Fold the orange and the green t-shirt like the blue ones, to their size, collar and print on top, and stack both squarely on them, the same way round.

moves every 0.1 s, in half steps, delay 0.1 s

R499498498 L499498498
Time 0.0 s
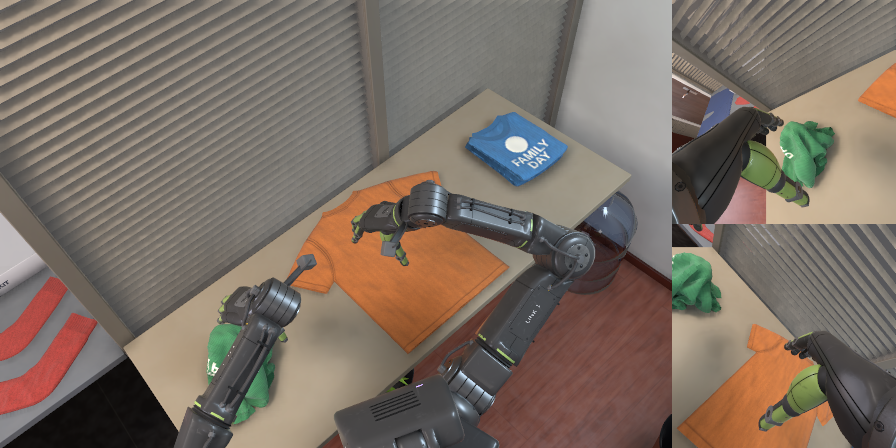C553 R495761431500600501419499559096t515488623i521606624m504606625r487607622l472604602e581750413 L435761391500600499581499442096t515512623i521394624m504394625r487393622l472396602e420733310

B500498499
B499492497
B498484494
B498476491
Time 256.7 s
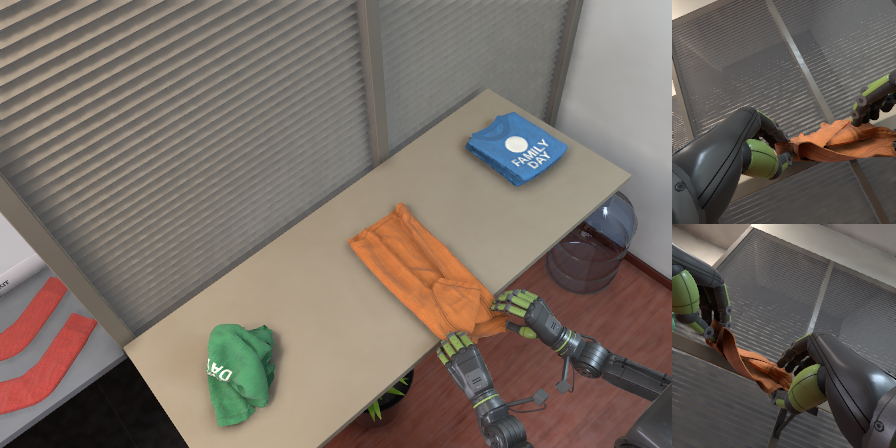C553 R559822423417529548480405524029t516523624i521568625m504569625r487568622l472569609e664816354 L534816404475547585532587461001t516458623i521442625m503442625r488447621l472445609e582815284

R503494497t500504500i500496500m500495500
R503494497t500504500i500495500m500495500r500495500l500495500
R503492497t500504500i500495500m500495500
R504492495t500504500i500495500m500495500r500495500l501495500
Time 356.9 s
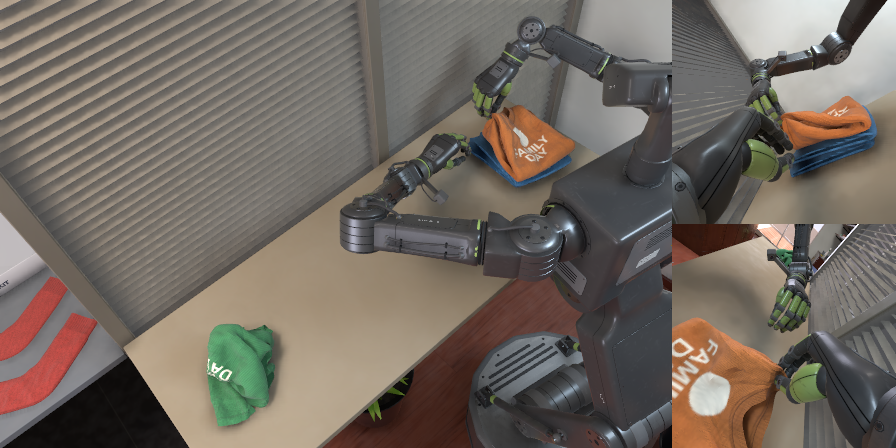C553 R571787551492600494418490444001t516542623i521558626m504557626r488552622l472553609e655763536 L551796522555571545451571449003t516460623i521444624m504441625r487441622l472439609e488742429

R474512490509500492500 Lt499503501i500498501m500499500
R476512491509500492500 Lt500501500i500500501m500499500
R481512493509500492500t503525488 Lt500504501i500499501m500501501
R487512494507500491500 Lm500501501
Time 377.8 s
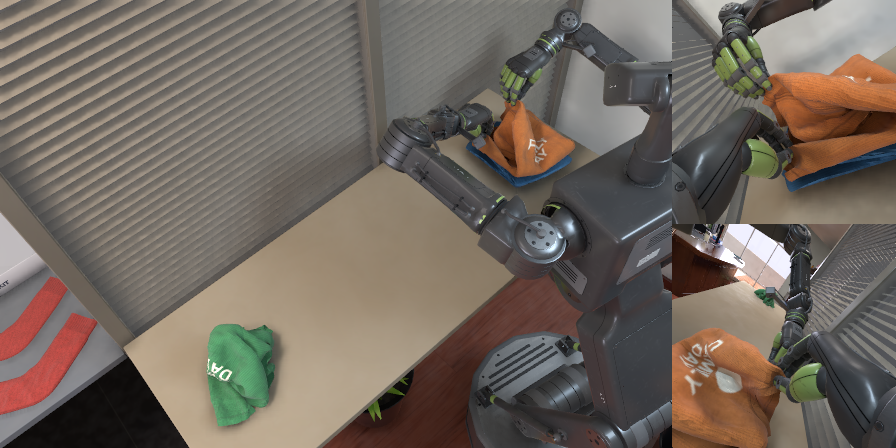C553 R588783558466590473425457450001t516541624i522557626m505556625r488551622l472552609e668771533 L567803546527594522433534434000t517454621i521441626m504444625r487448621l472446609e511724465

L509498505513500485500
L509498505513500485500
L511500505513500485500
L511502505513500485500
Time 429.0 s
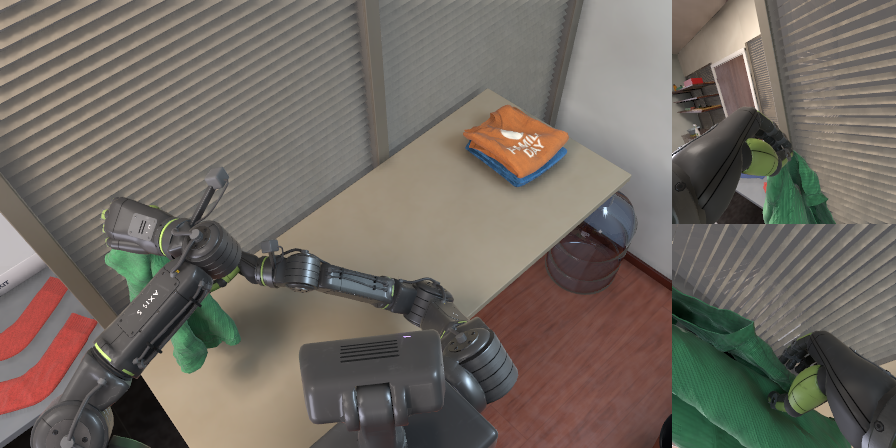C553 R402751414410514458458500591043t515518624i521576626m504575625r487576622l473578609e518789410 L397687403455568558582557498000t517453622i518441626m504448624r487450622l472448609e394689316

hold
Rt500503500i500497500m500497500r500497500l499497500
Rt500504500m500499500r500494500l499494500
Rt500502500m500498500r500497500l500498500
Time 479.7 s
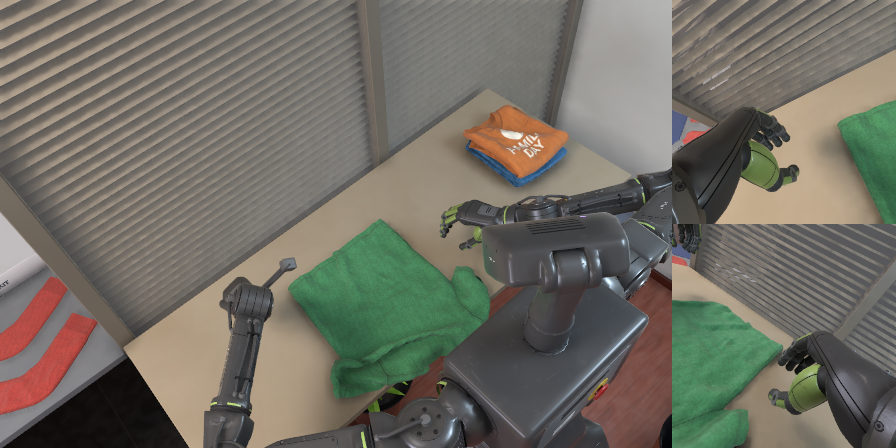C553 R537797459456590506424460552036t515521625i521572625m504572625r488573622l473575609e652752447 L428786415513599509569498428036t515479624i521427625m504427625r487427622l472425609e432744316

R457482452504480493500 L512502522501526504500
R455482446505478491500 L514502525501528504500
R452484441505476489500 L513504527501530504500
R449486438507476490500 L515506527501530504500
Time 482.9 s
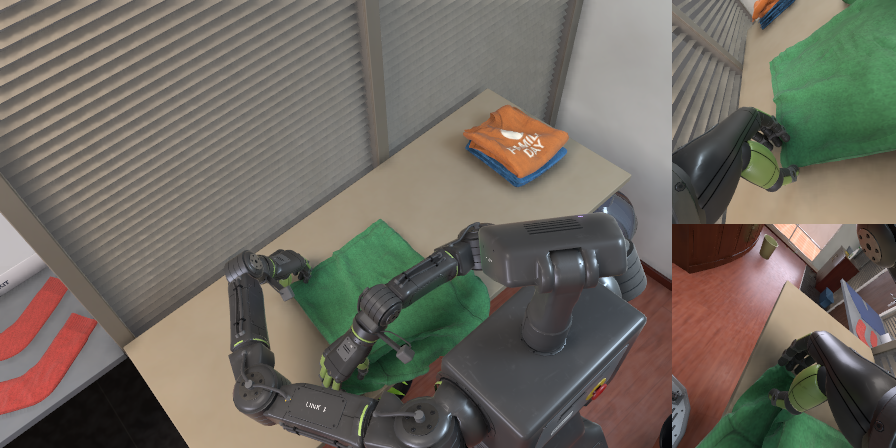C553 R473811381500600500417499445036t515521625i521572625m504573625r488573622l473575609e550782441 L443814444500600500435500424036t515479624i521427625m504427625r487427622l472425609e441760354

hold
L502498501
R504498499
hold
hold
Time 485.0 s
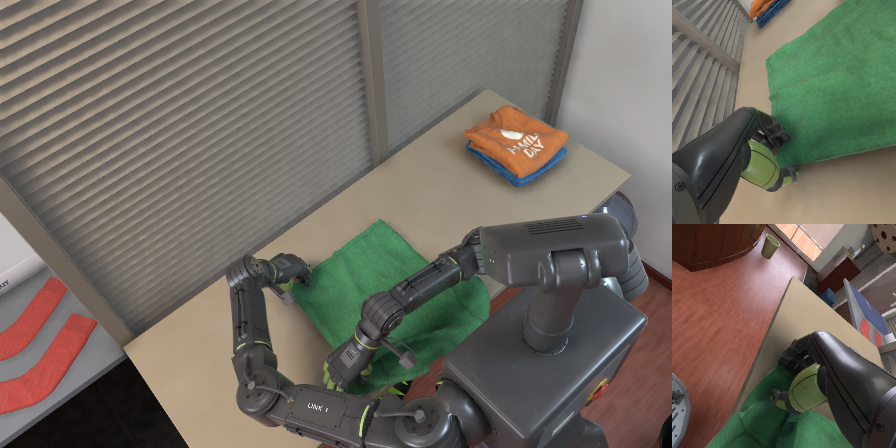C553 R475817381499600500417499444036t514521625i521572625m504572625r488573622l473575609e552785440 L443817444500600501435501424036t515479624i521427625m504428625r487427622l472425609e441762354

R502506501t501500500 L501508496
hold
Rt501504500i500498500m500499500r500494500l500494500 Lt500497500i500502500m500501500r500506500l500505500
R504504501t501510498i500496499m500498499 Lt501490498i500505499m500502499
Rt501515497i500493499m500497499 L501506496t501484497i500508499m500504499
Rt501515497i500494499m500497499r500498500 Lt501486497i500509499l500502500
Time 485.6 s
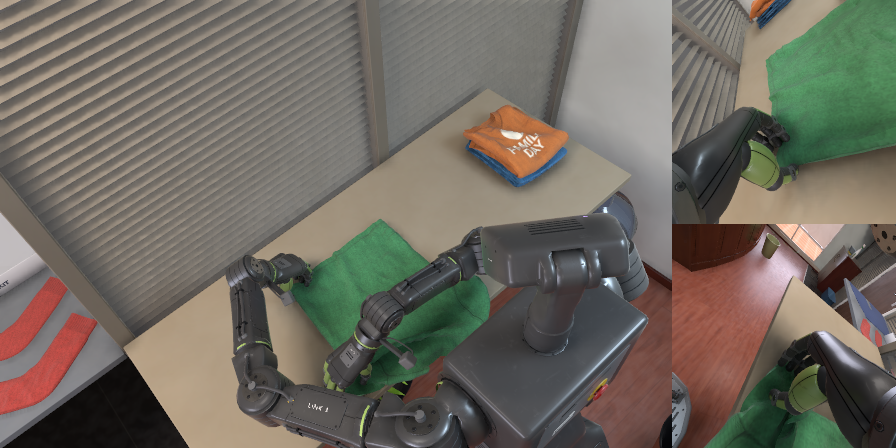C553 R475817381500600500417500444033t515522624i521570625m504571625r488569622l473570609e552785440 L443817444500600502435501424032t515475624i521428625m504428625r487431622l472429609e441762354

Rt502516495i500492498m500495499r500498500l499498500 Lt501484495i499512497m500506499r500502500l500502500
Rt501513496i500493498m500495499r500497500l499497500 L502506494t501489497m500506500r500503500l500504500
R502504501t501506499i500496499m500496500r500497500 Lt500496499i500506499r500504500l500504500
Rt500499502i500499501r500497500l500497500 Lt500503502i500501501r500504500l500504500
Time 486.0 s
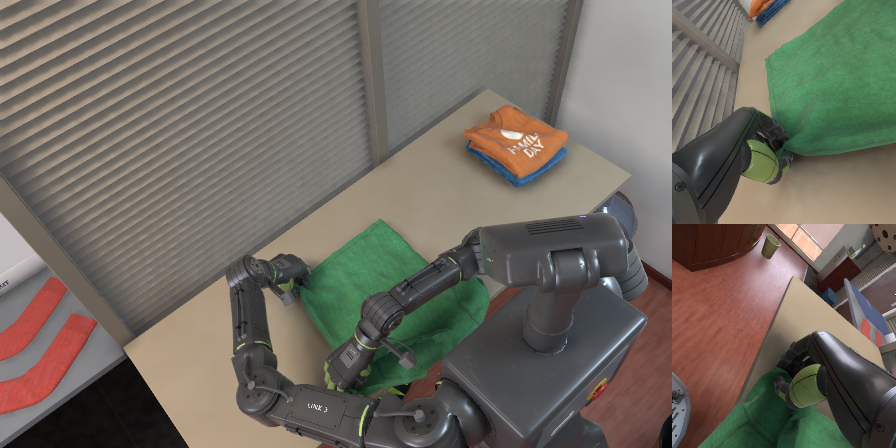C553 R474818381499600500417499444007t517542619i521561623m504566623r488566622l472567609e552785440 L443818443500600501435501424005t517456619i520439623m504435623r487434622l472432609e441762354

R504504501t499495502i500501501m500499501r500497500l500497500 L501506496t499506503i500500501r500504500l501504500
Rt499494502i500502501m500499501r500497500l500497500 Lt499507503i500499501
Rt499494502r500497500 Lt499506502m500500501r500502500l500502500
R504506501t499494502i500503501 Lt500505501r500502500l500502500
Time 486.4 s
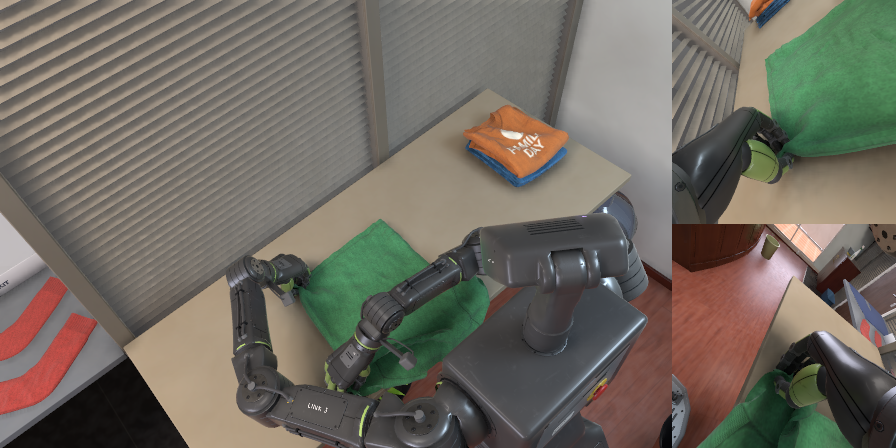C553 R474818381499600500417499444008t516539621i521561624m504565624r488563622l472564609e553785440 L443818443500600501435501424009t516462622i520439624m504436624r487439622l473437609e441762354

Ri500502501l500499500 Lt500503501i500498501r500501500l500501500
Lt500504501i501497501r500498500l500498500
Rt500501500i500499500m500499500r500499500 Lt500501501m500499501r500499500l500499500
Rt501507498i500496499m500497500 Lt500495499i500500501m500501500
Rt501509497i500495498m500496499 L503506497t501489497i500503500m500502500r500501500l500501500
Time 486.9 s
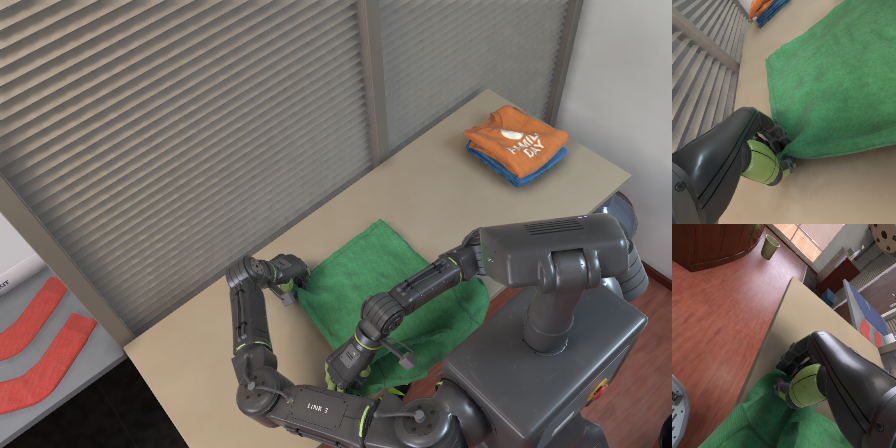C553 R474818380499600500417499444011t516537622i521562624m504564624r488561622l472562609e552785440 L443818443500600501435501424015t515467624i521439624m504436624r487439622l472437609e441762354

R503504503i500495499m500496500r500499500l500499500 Lt501489497r500501500l500501500
R503504503t501512495i499493498m500495499r500498500 Lt501487495i500506498m500504499r500502500l500502500
Rt501512495i499492498m500495499l500499500 Lt501489496i500507498m500504499
R504506501t502515494i499490497m500495499l500498500 Lt502485493i500511496m500506498
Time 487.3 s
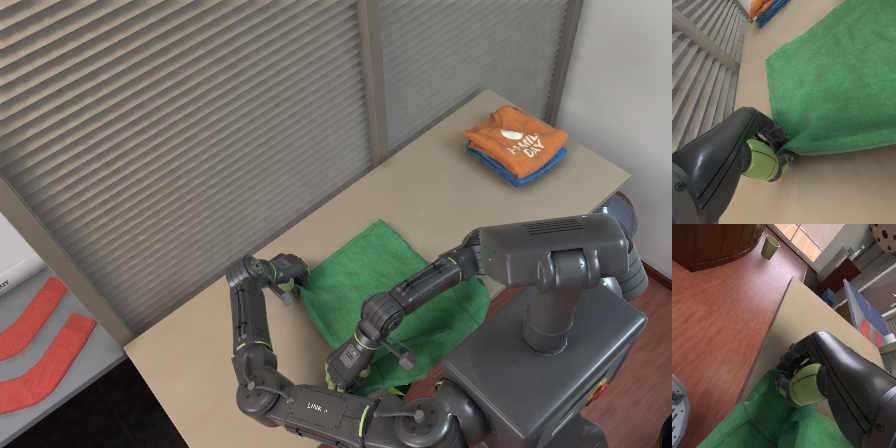C553 R474818381499600500417499444001t516544620i521558624m504561624r488560622l472561609e553785440 L443818444500600501435501424003t516457621i521441624m504438624r487441622l472439609e441762354

Rt502515493i500489496m501495499r500498500 Lt502483492i499512496m500506498r500501500l500501500
Rt502516493i500488496m501495499r500498500l500498500 L501508496t502483492
Rt502517493r500498500l500498500 Lt502482492r500501500l500501500
R504504501i499487496r500498500 Li500513495m501506498r500501500l500501500
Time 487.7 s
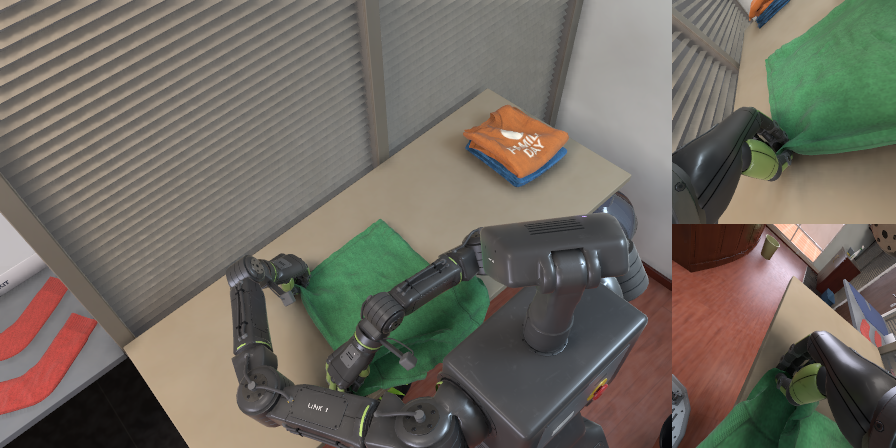C553 R474818381499600500417499444000t516545621i521559624m505557623r488557622l472559609e553785440 L443818443500600501435501424001t516456621i520441624m504440624r487442622l472440609e441762354

Rt502518491i499486495m500495498r500498500l500498500 Lt502482491r500502500l500502500
Rt502518491m500494498r500498500l500498500 L501506498i500514495
Rr500498500 Lt502481491
Ri500485495
Rl500499500 Lm500507498
Rt502519491m500494498
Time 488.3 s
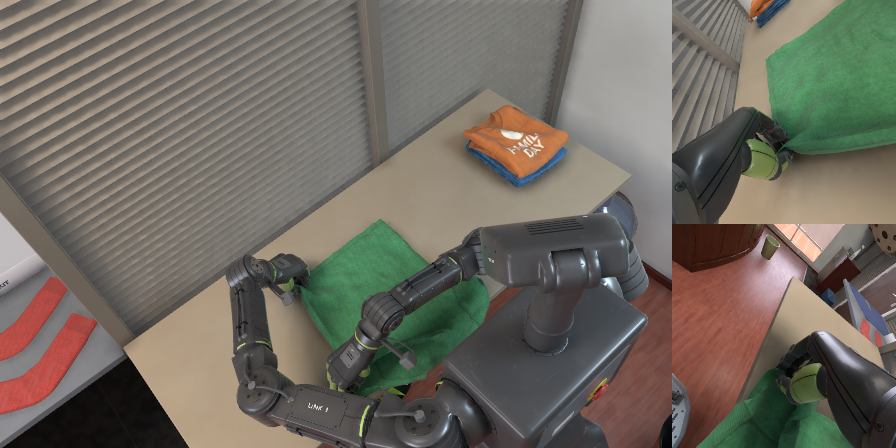C553 R474818381499600500417499444000t516545621i521558625m504557624r488554622l472556609e553785440 L443818444500600501435501424000t517455621i521440625m505440624r487444622l472442609e441762354

Ri499485494r500499500
Rm500494498l500499500 Li499515495r500501500
Rt502520490i499484494r500499500
Ll500501500
R505504497 L501506498t502480490m500507497
R505500495m500494497r500499500 L498504501
R509496492l500499500 L495500503
R507492490 L495498505
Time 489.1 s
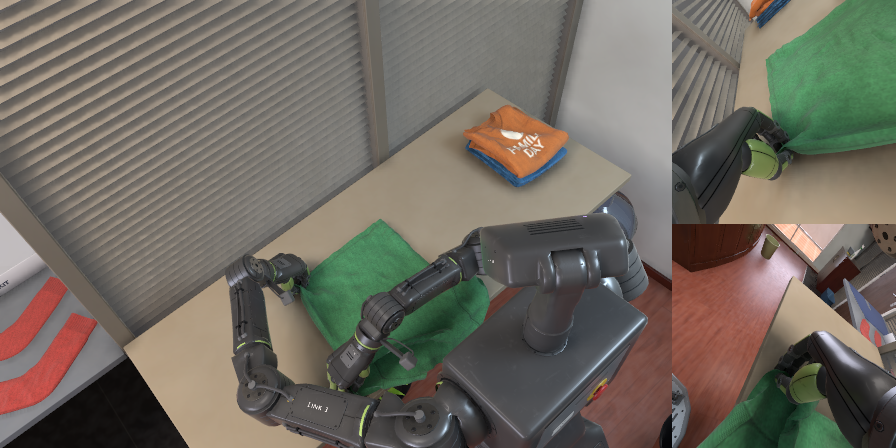C553 R475818380499600500417499444000t516545621i522558625m504556624r488553622l473555609e552785440 L443817444500600501435501424000t517456621i522441625m504441624r487445622l472443609e441762355

R507488490 L496494507
R507486490 L497492510
R507486490 L496490507
R507488491 L498490506i499515494r500501500
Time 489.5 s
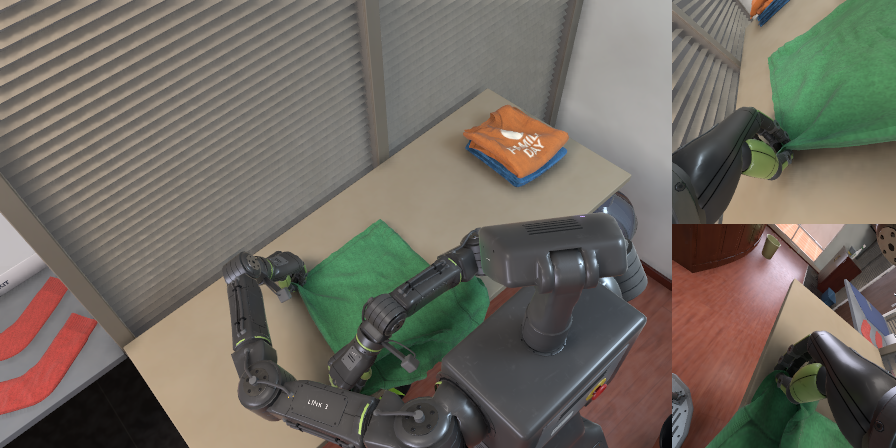C553 R476816378500600500417500444000t516545621i522558625m503556624r488552622l473554609e552785440 L441817445500600500435500424000t517456621i522441625m504441624r487445622l472443609e442761357

R506492493 L499492504
R505494495 L501494504
hold
R503496497 Li498515494
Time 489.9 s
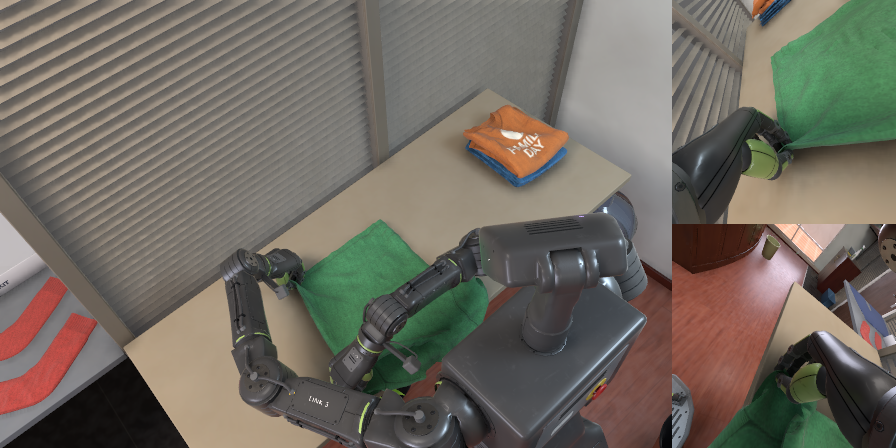C553 R476814377500600500417500444000t516545621i522558625m503556624r488552622l473554609e551785439 L440816446500600500435500424000t517456622i522441625m504441624r487446622l472443609e443760358

hold
R502498499
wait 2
Rt502517492i498486494m501495498
R502500501t502514494i498488495
R501500502t501509497i498491497m501497499r500502500l500502500
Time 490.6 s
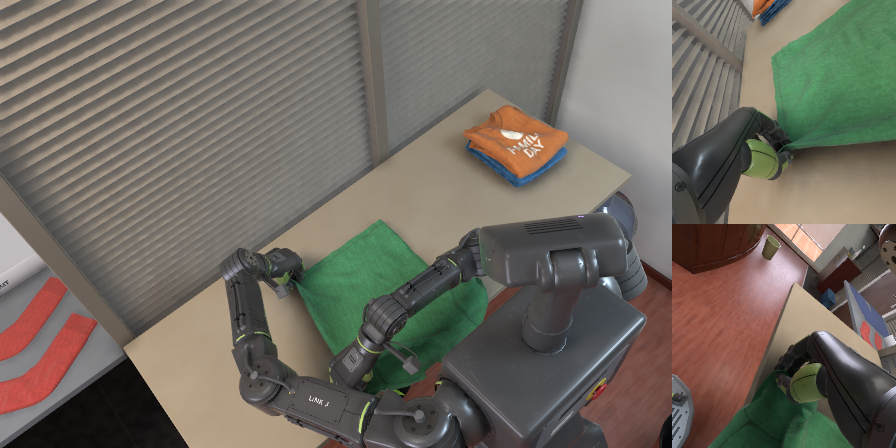C553 R476814377500600500417500444000t516545621i522558625m503556624r488552622l473554609e551785439 L440816447500600500435500424000t517456621i521441625m504441624r487446622l472443609e443760358

R501502502t500495501i499499499m500503500r500507500l500506500
R499500502t500485503i499506500m500508501r500507499l500510500
R501498502t500485503i500505500m500507501r500508500l500506500
R503492503t500484502i500510501m500509501r500511500l500510500
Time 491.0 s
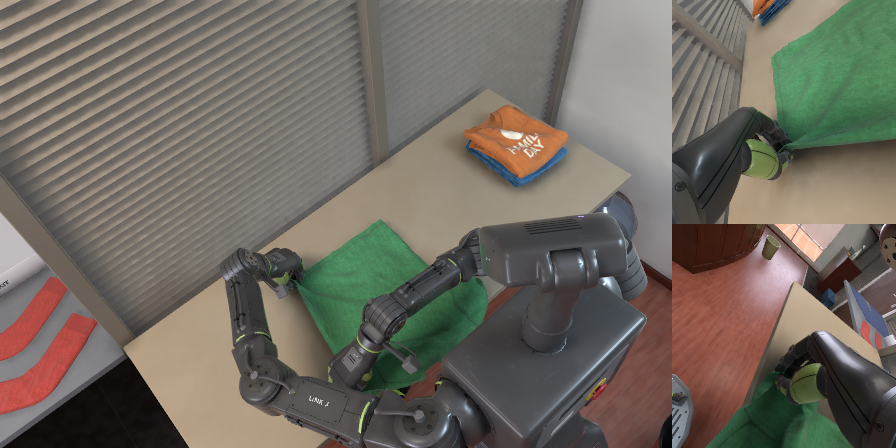C553 R476815377500600500417500444004t515540623i521559625m504559625r488558622l473560609e551785439 L440816447500600501435500424000t517456621i521441625m504441624r487446622l472443609e443760358

R505486504t500493500i500505500m500505500r500507500l500507500
R505480504t500493500i500507500m500507500r500508500l500509500
R509476505m500504500
R513474506
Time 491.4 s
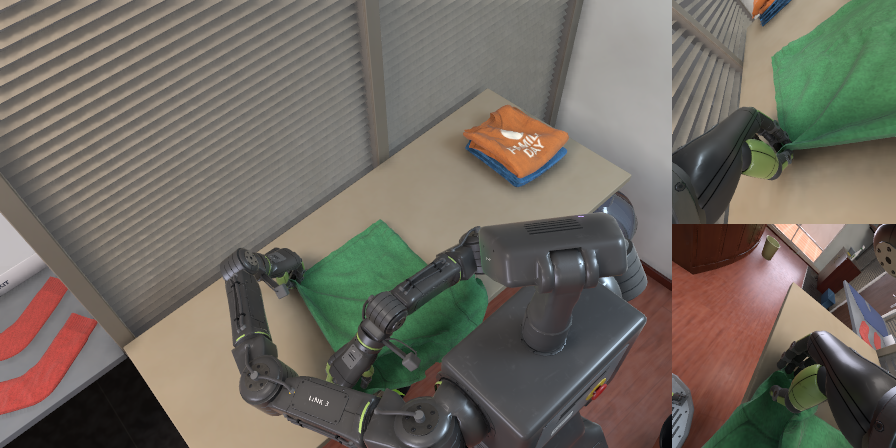C553 R476813378500600500417500444027t515526624i521568625m504568625r488568622l473570609e551784440 L440816447500600500435500424000t517456621i521441625m504441624r487446622l472443609e443760358

R519474505
R525476507
R528478510
R530484511
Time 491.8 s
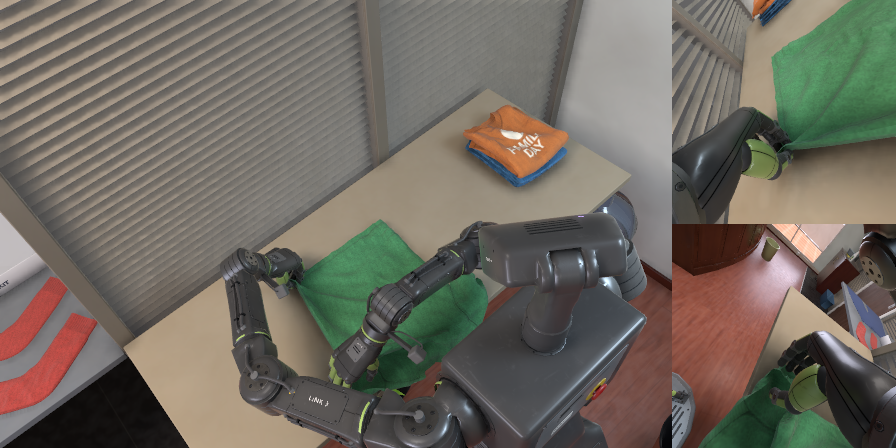C553 R479807379499600500417499444033t515523624i521571625m504571625r488572622l473573609e552782442 L440816447500600501435500424000t517456621i521441625m504441624r487446622l472443609e443760358

R530490511
R535498514
R541504518
R543508518
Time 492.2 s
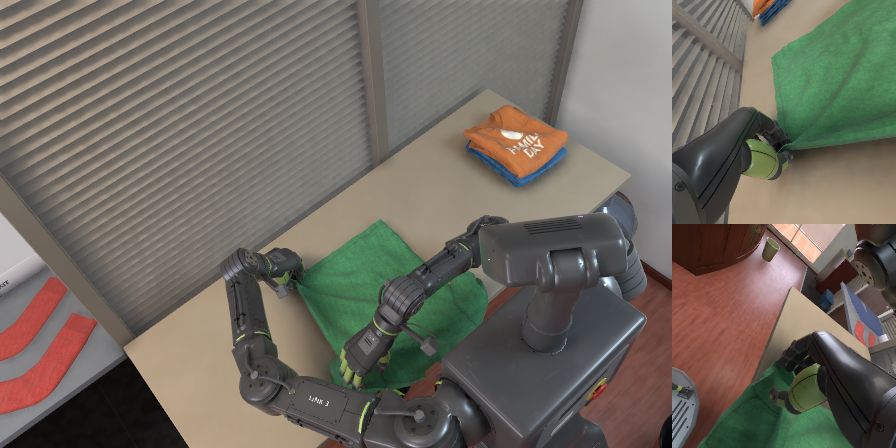C553 R486805382499600500417499444033t515523624i521571625m504571625r488572622l473573609e556782446 L440816447500600501435500424000t517456621i521441625m504441624r487446622l472443609e443760358

R539510517
R531510515
R522512510
R513516506
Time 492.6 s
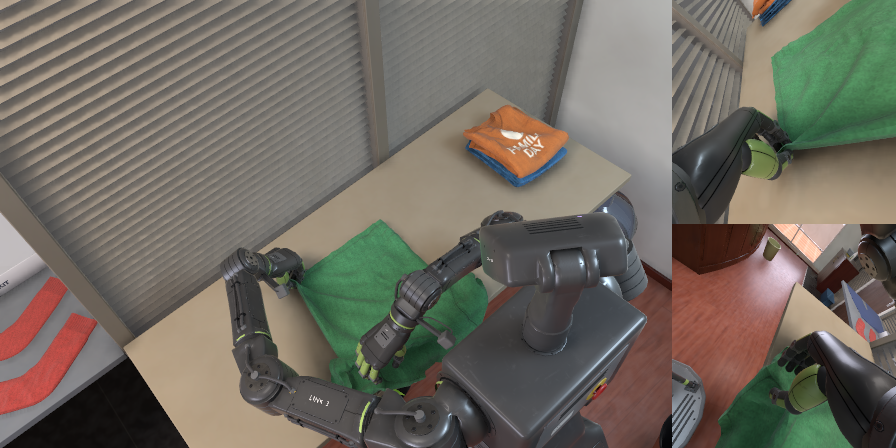C553 R494808386499600500417499444033t515523624i521571625m504571625r488572622l473573609e564784450 L440816447500600500435500424000t517456621i521441625m504441624r487446622l472443609e443760358

R510516503
R506516502
R506518500
R504514499
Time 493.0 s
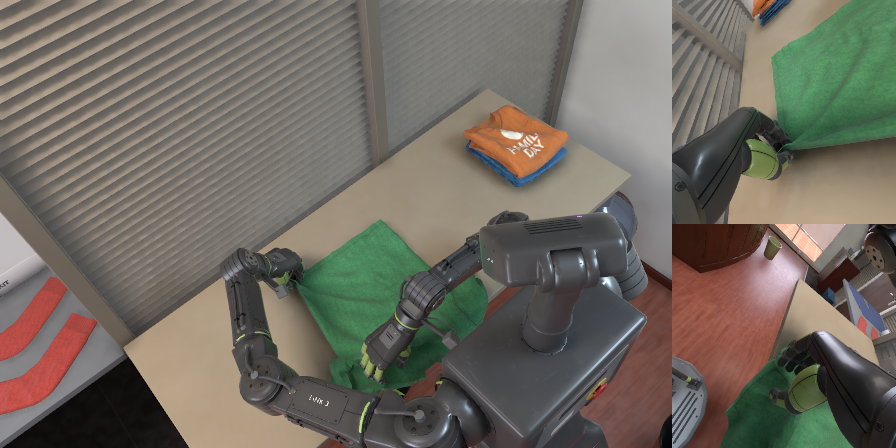C553 R495811387499600500417499444033t515523624i521571625m504571625r488572622l473573609e568786450 L440816447500600500435500424000t517456621i521441625m504441624r487446622l472443609e443760358

R502508499
hold
hold
R502498501
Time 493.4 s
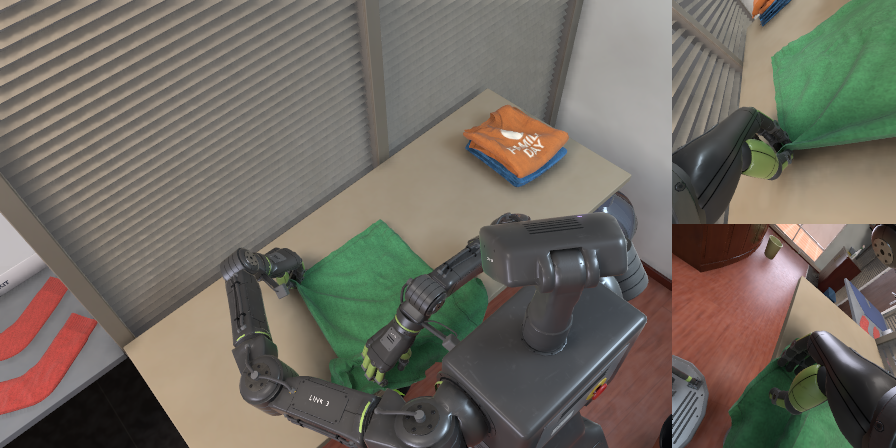C553 R496814387500600500417500444033t515523624i521571625m504571625r488572622l473573609e569787450 L440816447500600500435500424000t517456621i521441625m504441624r487446622l472443609e443760358

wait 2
R502502499
R502508499
R504512499
R504512501
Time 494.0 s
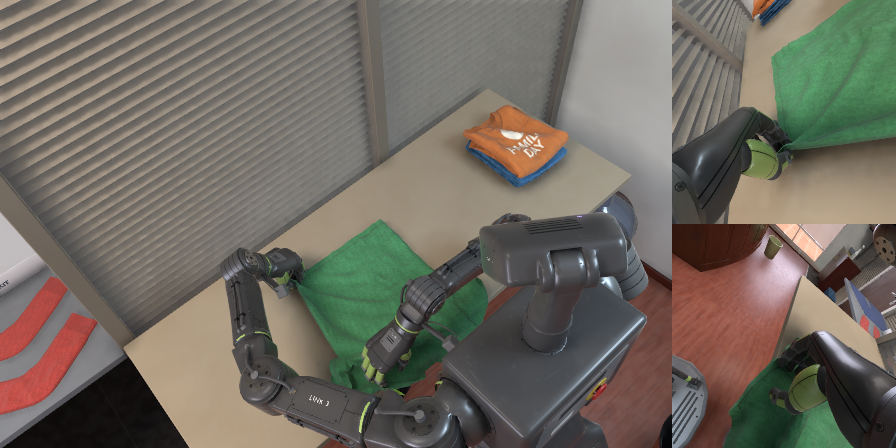C553 R496815387499600500417500444033t515523624i521571625m504571625r488572622l473573609e569787449 L440816447500600500435500424000t517456621i521441625m504441624r487446622l472443609e443760358

R502508501
R502506499
R502504499
R502504499
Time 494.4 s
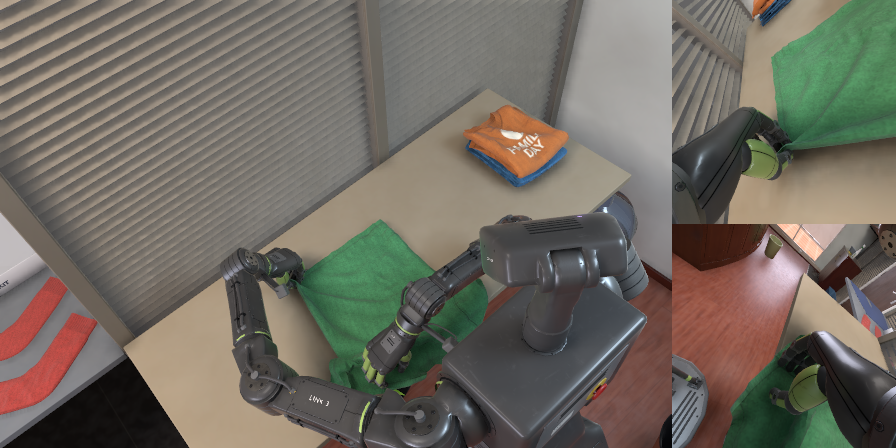C553 R496817387500600500417500444033t515523624i521571625m504571625r488572622l473573609e570788449 L440816447500600500435500424000t517456621i521441625m504441624r487446622l472443609e443760358

hold
Rt500501500r500496500l500496500
Rt501506499i500497499m500498499r500494500l500494500
Rt501512498i500494499m500497499
Rt501516496i500492498m500496499
Rt502517495i500492498m500496499r500499500
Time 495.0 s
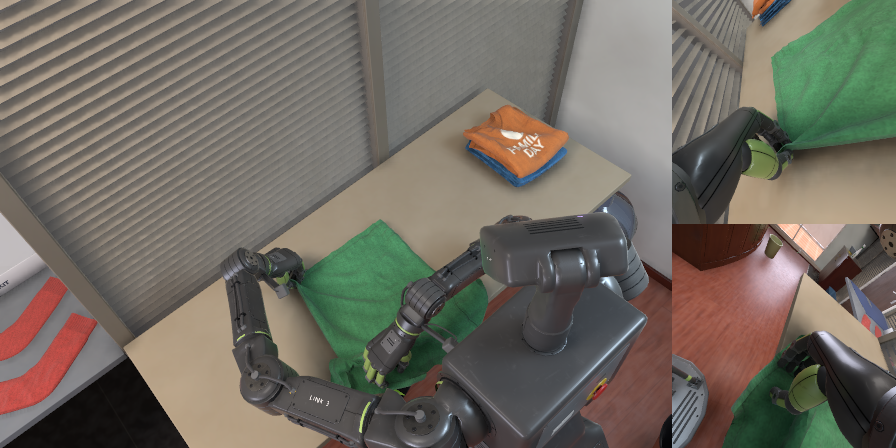C553 R496817387500600500417500444027t515526624i521568625m504569625r488566622l473568609e570788449 L440816447500600500435500424000t517456621i521441625m504441624r487446622l472443609e443760359

R502502499t502518494i499491498m500494499r500498500l500498500
R504502501t501511497
R504502501t500504500r500497500l500497500
Rt500499501i500498500m500497500r500496500l500496500
